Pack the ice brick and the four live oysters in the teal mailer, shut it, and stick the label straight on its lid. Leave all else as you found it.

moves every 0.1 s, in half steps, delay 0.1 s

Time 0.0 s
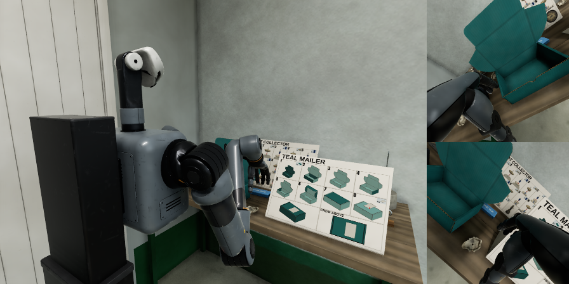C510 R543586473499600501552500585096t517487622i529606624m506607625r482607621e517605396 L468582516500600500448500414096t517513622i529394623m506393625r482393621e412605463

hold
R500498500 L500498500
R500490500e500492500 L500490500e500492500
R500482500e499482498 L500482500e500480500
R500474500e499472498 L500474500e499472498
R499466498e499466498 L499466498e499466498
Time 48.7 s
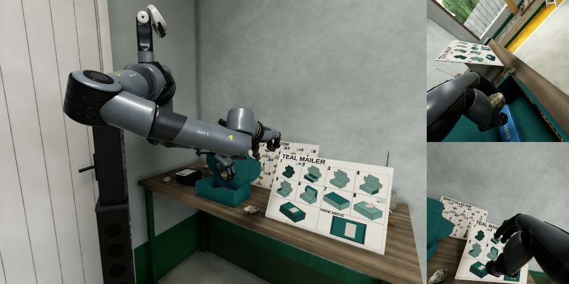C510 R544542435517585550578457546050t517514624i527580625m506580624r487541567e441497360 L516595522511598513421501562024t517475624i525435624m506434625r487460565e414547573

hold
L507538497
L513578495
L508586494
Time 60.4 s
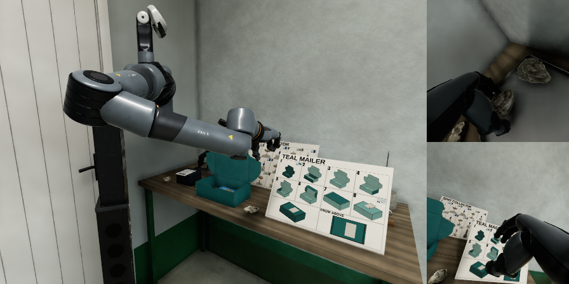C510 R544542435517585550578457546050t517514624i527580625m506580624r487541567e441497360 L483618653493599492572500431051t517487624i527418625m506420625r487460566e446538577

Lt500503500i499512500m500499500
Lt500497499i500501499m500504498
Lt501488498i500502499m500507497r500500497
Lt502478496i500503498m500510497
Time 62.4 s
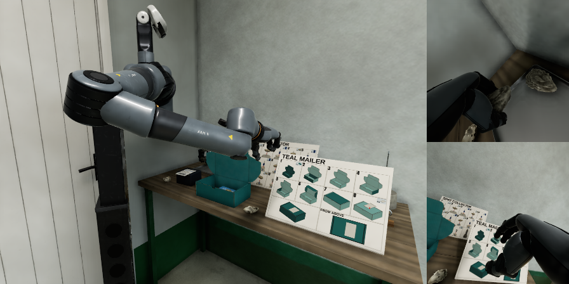C510 R544542435517585550578457546050t517514624i527580625m506580624r487541567e441497360 L483607653493599492572500431022t517473623i525434624m506434624r486457556e440541577

hold
L492482488502514500500t501491498
L487464477503526503500
L480452461503530503500e417528485
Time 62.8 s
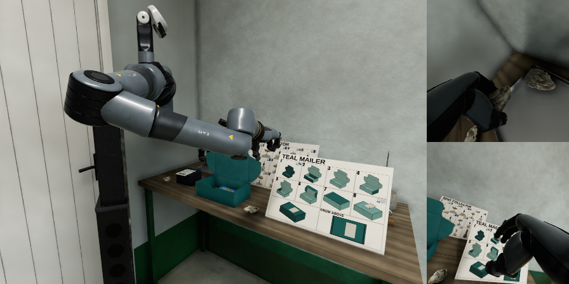C510 R544542435517585550578457546050t517514624i527580625m506580624r487541567e441497360 L482604651492599494567501426023t517473623i525434624m506434624r486457556e437542576

L481444449502532502500
L484440435502534502500
L489438424502534502500
L492436410501536504500
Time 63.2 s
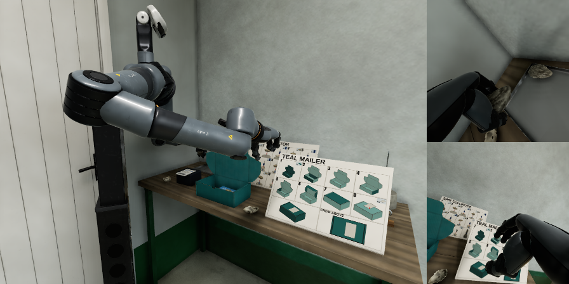C510 R543541435517585550578457546050t517514624i527580625m506580624r487541567e441497360 L479591639489599499546504411023t517473622i525434624m506434624r486457556e419548572

L494432398501536504500
L498432391501536504500e443502479
L501434385501538504500e450496487
L506438384501540504500e462496487
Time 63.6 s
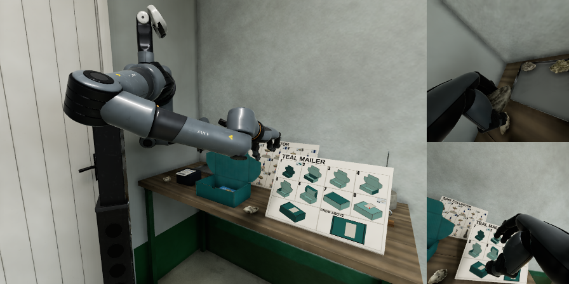C510 R544542435517585550578457546050t517514624i527580625m506580624r487541567e442497360 L478577616487599505519507402023t517473622i525434624m506435624r486457556e404550566

L508440383499540504500e476498490
L512444382499540506500e490504488
L515448380499542506500e507518459
L520452377499546506500e518530428
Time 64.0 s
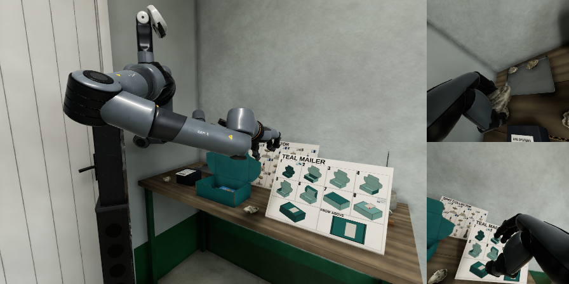C510 R543541435517585550578457546050t517514624i527580625m506580624r487541567e441497360 L479564590486599510488508401023t517473622i525434624m506435624r486457556e398549563

L524456376499550506500e523530415
L530462376499556504500t500490498e522524411
L538470377499562504500e520516429
L542482388499566506500e517506471
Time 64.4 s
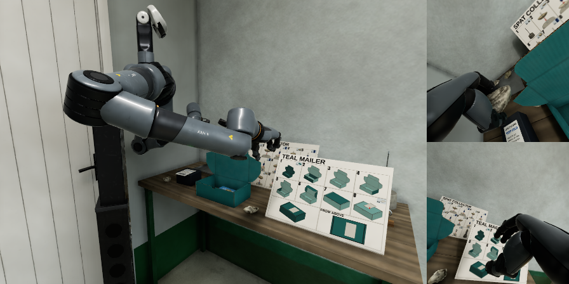C510 R544542435517585550578457546050t517514624i527580625m506580624r487541567e441497360 L485554563488598515450507414022t517473622i525434624m506435624r486457556e402555546

L545498401497570505500e509502488
L546516416495572505500e496500489
L543528430495572503500e488498508
L538542443497572503500
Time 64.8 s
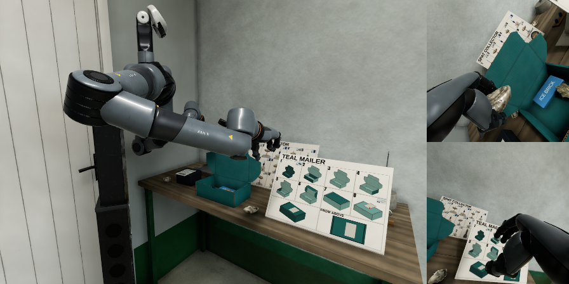C510 R544542435517585550578457546050t517514624i527580625m506580624r487541567e441497360 L494555543493598519413503451022t516473622i525434624m506435624r486457556e404556541

L532554456497572503500
L527568471496572501500
L520580482496572501500
L512594492496572501500
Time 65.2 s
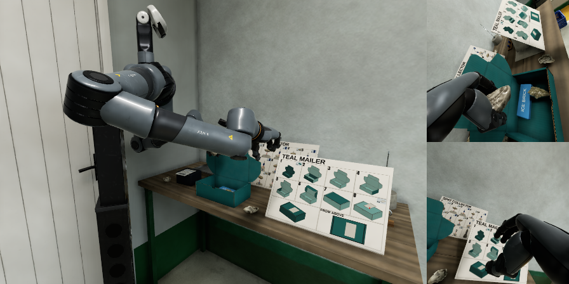C510 R544542435517585550578457546050t517514624i527580625m506580624r487541567e441497360 L501568534501598520400500504022t516473622i525434624m506435624r486457556e399554550

L504604501496570501500t501492498
L494608509496568501500
L490600516496560499500
L493562515496536499500
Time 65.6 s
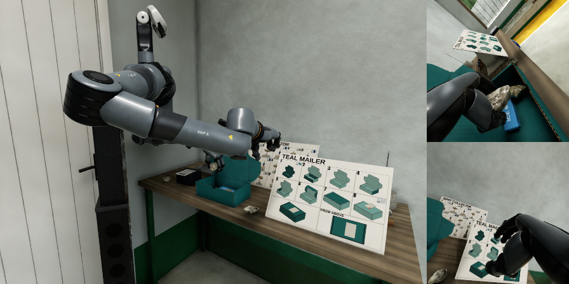C510 R544542435517585550578457546050t517514624i527580625m506580624r487541567e441497360 L502590534509598516416499554021t517472622i525434624m506435624r486457556e394546568

L498522510t500491499i500507498
Lt501490498m500504499
Lt500492499m500503499
L500506498t500493499i500505499
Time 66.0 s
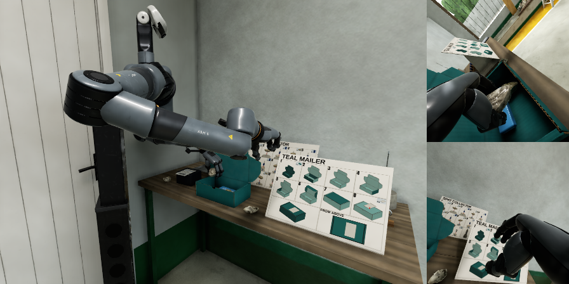C510 R544542435517585550578457546050t517514624i527580625m506580624r487541567e441497360 L501595535511598514422500562021t516472622i525434624m506435624r486457556e395542574

L504540499t500494499m500502499
L508576500i500504499
L504584499i500504499
L499576494t501493499i500505499
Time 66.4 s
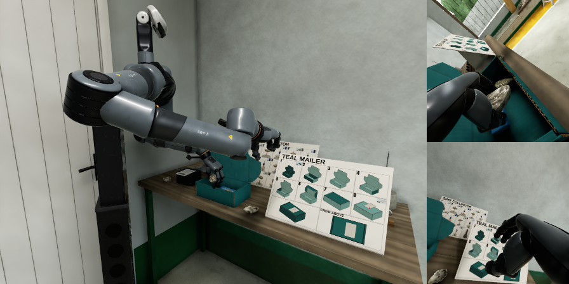C510 R544542435517585550578457546050t517514624i527580625m506580624r487541567e441497360 L502606535510599514422500562022t516473622i525434624m506435624r486457556e396544572

L495562493
L494546492t500495499i500504499
L495524497t500498500i500501500m500501500
Lt500501500i500499500m500499500
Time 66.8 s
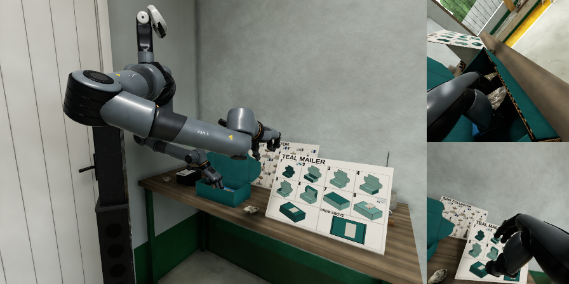C510 R544542435517585550578457546050t517514624i527580625m506580624r487541567e441497360 L501619534510599514422500562022t516473623i525434624m506435624r486457556e397546568

Lt500501500i500499500m500498500
Lt500502500i500498500m500498500
Lt500502500i500498500m500497500
Lt500506500i501494500m500493500r500501502
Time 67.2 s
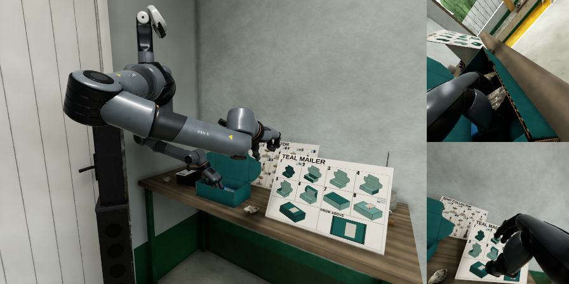C510 R544542435517585550578457546050t517514624i527580625m506580624r487541567e441497360 L501619534511599514422500562026t516475623i525432624m506433624r486457556e397547568

Lt500514500i501487500m500487500r500501505
Lt500517500i501487500m500487500r500502507
Lt500511500r500502507
Lt500503500i500497500r500501505
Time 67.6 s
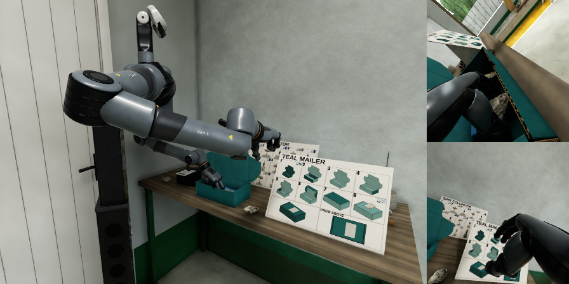C510 R544542435517585550578457546050t517514624i527580625m506580624r487541567e441497360 L501619534511599514422500562054t516490623i527419624m506420624r487459562e397546568

L500496500t500498501i500500501r500500503
L500462500r500500502
L502422502
L512394503498502502500
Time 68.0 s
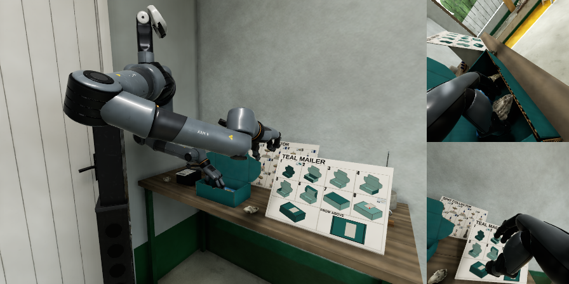C510 R544542435517585550578457546050t517514624i527580625m506580624r487541567e441497360 L501613534511598514422500562056t517490624i527418625m506417624r487460566e396546569

L520380501495502505500
L531378489490504510500e548492533
L540384476484504517500
L543382475479506520500
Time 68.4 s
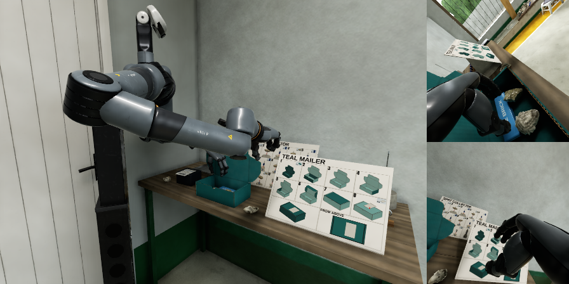C510 R543541435517585550578457546050t517514624i527580625m506580624r487541567e441497360 L506587532506600508423500564055t516489624i527418625m506417624r487460566e401543576

L539378480479506520500t500502500i500498500m500498501
L530380494479504522500
L522386511478502524500t500503500i500497500m500497500e578482518
L513392532480500526500e566478517
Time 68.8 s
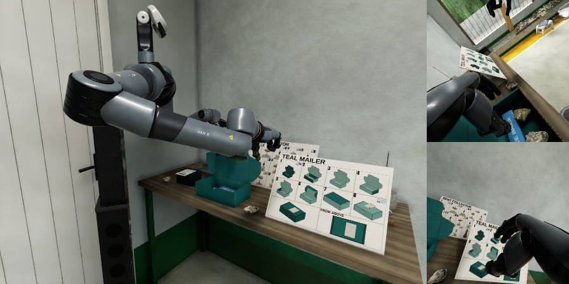C510 R544542435517585550578457546050t517514624i527580625m506580624r487541567e441497360 L513561529491599493425498566058t516491624i527416625m506416625r487460566e420540582

L507398553482496527500t500503500i500497500m500497500
L496412579486488528500m500498500
L487430604491482529500t500503500i500497500m500497500
L481460619500474527500
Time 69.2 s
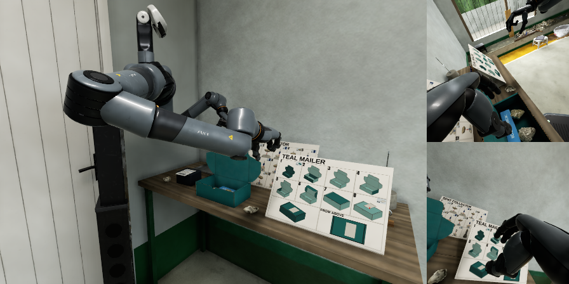C510 R544542435517585550578457546050t517514624i527580625m506580624r487541567e441497360 L513541542472594480422490562064t516493624i527413625m506413625r487460566e430534587

L480486627509466523500t500503500i500497500m500497500
L482512627518456519500e455464535
L487534622525450516500t500503500i500497500m500497500e449468527
L492552615530446511500
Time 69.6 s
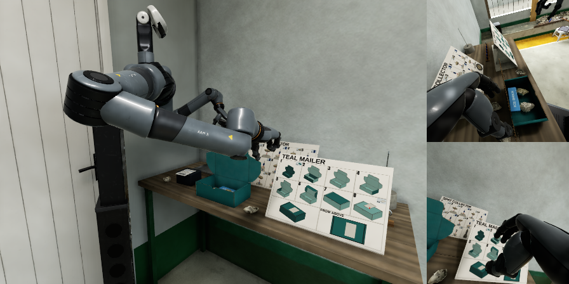C510 R544542435517585550578457546050t517514624i527580625m506580624r487541567e441497360 L508539570464591479411473536070t516496624i527410625m506410625r487460566e424527595

L497564612534442506500t500503500i500497500m500497500
L500572607536440504500
L504578601534438502500t501503500i500497500m500497500
L507580598535438498500
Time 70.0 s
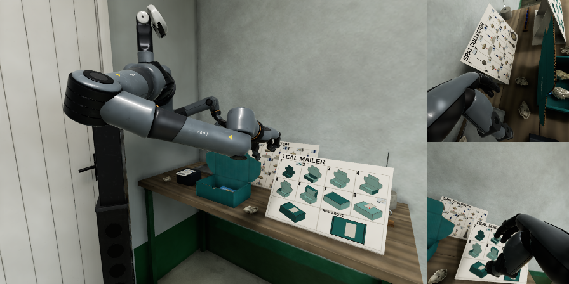C510 R543542435517585550578457546050t517514624i527580625m506580624r487541567e441497360 L508553594468594486407466486076t516499624i528407625m506407625r487460566e415523597

L509582596534438493500t500502500i500498500m500498500
L511582595533438491500
L514584593531438491500
L515586596529438488500
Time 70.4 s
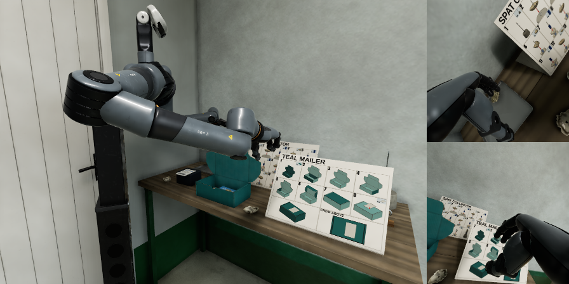C510 R543541435517585550578457546050t517514624i527580625m506580624r487541567e441497360 L510571616476597495425478438080t517502624i528405625m506405625r487460566e413527594

L517586596529438488500
L519580590525442487500
L518572584522446484500
L516566575520452486500
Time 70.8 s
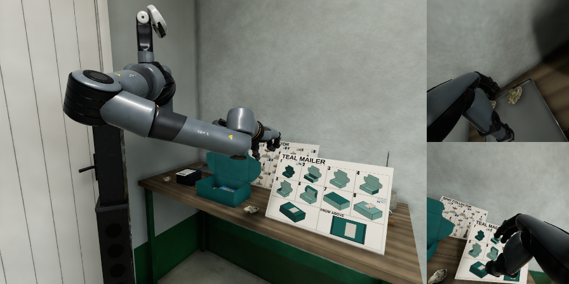C510 R544542435517585550578457546050t517514624i527580625m506580624r487541567e441497360 L514589638485599504460497408080t517502624i528405625m506405625r487460566e422534589

L516558567517458487500
L512536540512474491500
L506512512
L500502500502498498500
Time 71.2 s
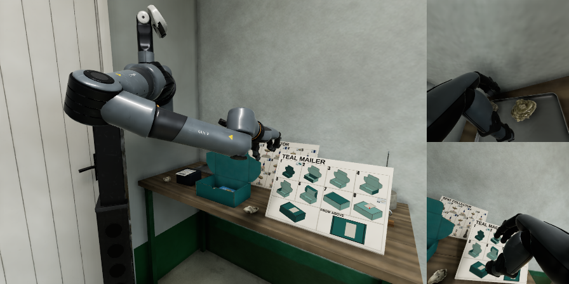C510 R544542435517585550578457546050t517514624i527580625m506580624r487541567e441497360 L517598650491599510485509402080t517502624i528405625m506405625r487460566e435536584

L498500498
L502504498500502500500
L512534503500520500500t500498500m500502500
L523566507500538498500t500500499m500501500
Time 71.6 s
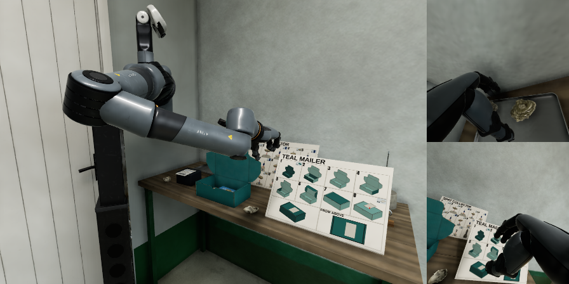C510 R543541435517585550578457546050t517514624i527580625m506580624r487541567e441497360 L518599650491599511483509402080t516502624i528405625m506405625r487460566e436536584

L521574509500534498500t500499500i500501500m500500499
L511564505500522498500t500496501i500503500m500503500r500500499
L501544488t500498500i500500499m500502500r500500501
L493526476t500497500i500503500m500504501
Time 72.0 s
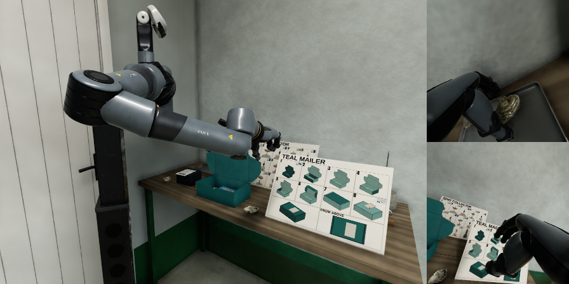C510 R544542435517585550578457546050t517514624i527580625m506580624r487541567e441497360 L521614651494599513462509408076t517499624i528407625m506407624r487460566e440537582

L491516477493502503500t500495500m500503500r500500499
L493510486482500506500t500501500m500501500r500499500
L497510493484500507500t500496500i499508500m500506500r500499500
Lt500492499i499513500m500511500r500500501
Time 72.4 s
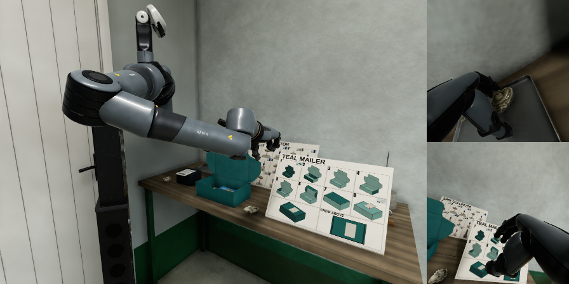C510 R543541435517585550578457546050t517514624i527580625m506580624r487541567e441497360 L520616647492600506462503408073t517496624i528404624m506409625r487459566e439538581

Li499514501m500512500
Lt500491500i499513501m500512500
Lt500490500i499512500m500512500
Lt500490500i499512500m500511500
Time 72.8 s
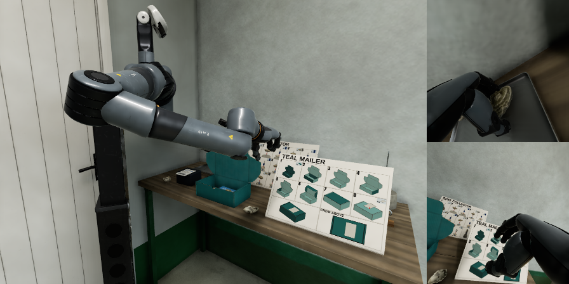C510 R544542435517585550578457546050t517514624i527580625m506580624r487541567e441497360 L520618647491599504462500408049t517487624i527419625m506423625r487460567e440538581

Lt500491500i499512500m500506500
Lt500500499i500501500m500501499
Lt501492499i500502499m500503498r500500497
Lt502484497i500505498m500506497
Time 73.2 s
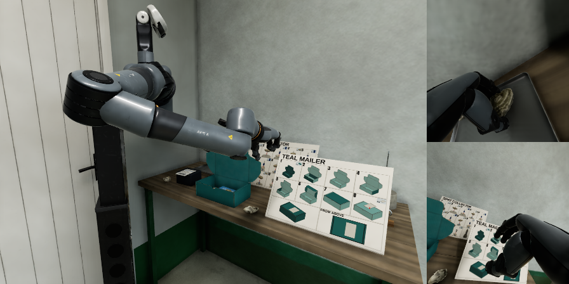C510 R544542435517585550578457546050t517514624i527580625m506580624r487541567e441497360 L520618646490599504462500408037t517482623i526426625m506430624r487460567e440537581

Lt502483496i500507498m500507497r500500497
Lt501482496i499511498m500511497r500500497
L500498500r500500497
Lr500500497
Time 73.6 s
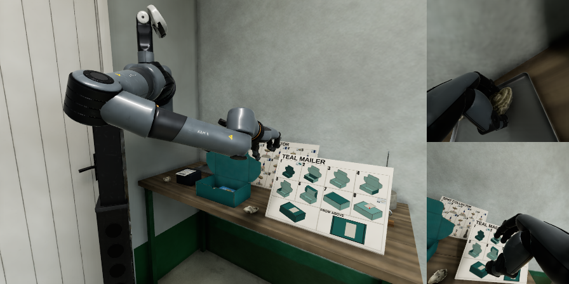C510 R544542435517585550578457546050t517514624i527580625m506580624r487541567e441497360 L520618646490599504462500408031t517478623i526428624m506432624r487460563e440537581

Lr500500497
hold
L500498500r500499497
L500496500
L498484500e487496511
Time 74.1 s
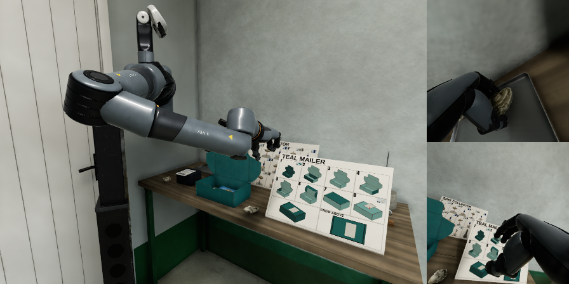C510 R544542435517585550578457546050t517514624i527580625m506580624r487541567e441497360 L520618647490599504462500408031t517478623i526428624m506432624r487459559e440537581

L498468500r500499499
L500452500
L500446500
L500462500
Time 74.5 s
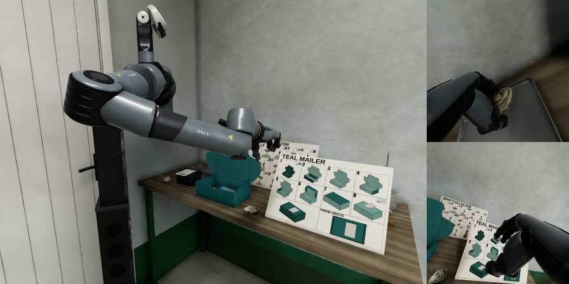C510 R544542435517585550578457546050t517514624i527580625m506580624r487541567e441497360 L519611646491599504462500408031t517478623i526428624m506432624r487458557e436536584

hold
hold
hold
L508464473502512500500
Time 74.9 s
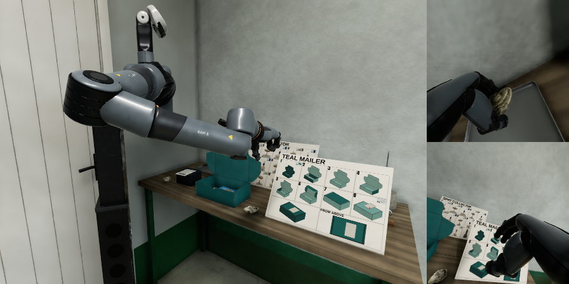C510 R544542435517585550578457546050t517514624i527580625m506580624r487541567e441497360 L519607646491599504462500408031t517478623i526428624m506433624r487458557e434536585

L515424444505524503500
L517402424505528503500e454488522
L518396412505530503500
L517398405505530505500
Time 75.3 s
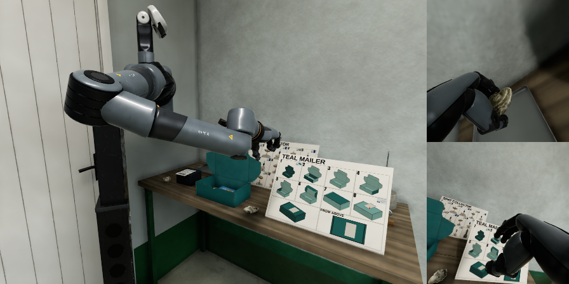C510 R544542435517585550578457546050t517514624i527580625m506580624r487541567e442497360 L522593636490599509449503414031t517478623i526428624m506433624r487458557e426535588

L515404405503528505500
L512410402503528505500
L508414399503530505500e497486512
L507416395503530505500e508486512
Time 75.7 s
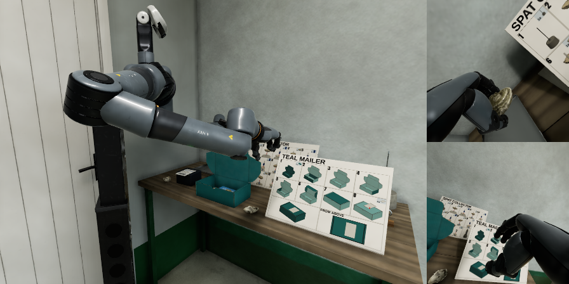C510 R544542435517585550578457546050t517514624i527580625m506580624r487541567e441497360 L525572615490598515431504428031t517478623i526428624m506433624r487458557e422532591

L506418391503530505500e519490506
L507422389503530505500e528494502
L507426387503530505500e537494500
L506432384503530505500e546496496
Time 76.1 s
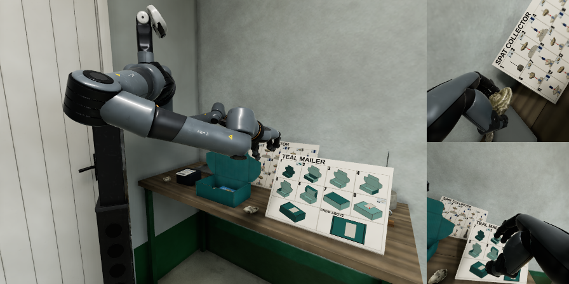C510 R543541435517585550578457546050t517514624i527580625m506580624r487541567e441497360 L526554592492597521416504445031t517478623i526428624m506433624r487458557e425530592

L503436380503532505500e553498492
L501442377503534505500e560498489
L502450375502534502500e565498484
L501464369503538503500
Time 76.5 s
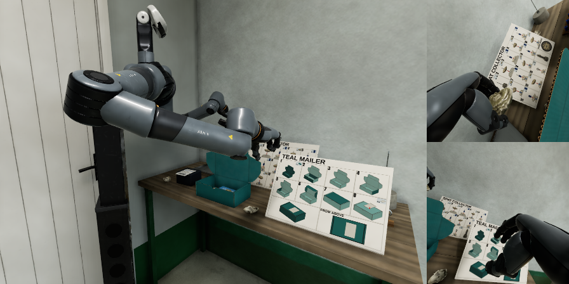C510 R544542435517585550578457546050t517514624i527580625m506580624r487541567e441497360 L527540566494596526406503467031t517478623i526428624m506433624r487458557e436529591

L501480367503544505500
L498506372503548505500
L496536380503552503500
L495574405502552500500
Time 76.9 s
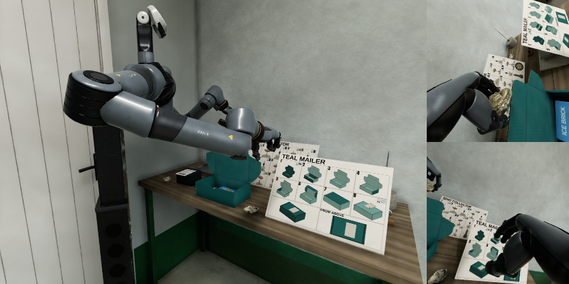C510 R544542435517585550578457546050t517514624i527580625m506580624r487541567e441497360 L527536538501595530400501499031t517478623i526428624m506433624r487458557e449530585

L492604435500550500500
L489624465500546500500e443510518
L488634489500540498500e435504524
L488640510500536498500
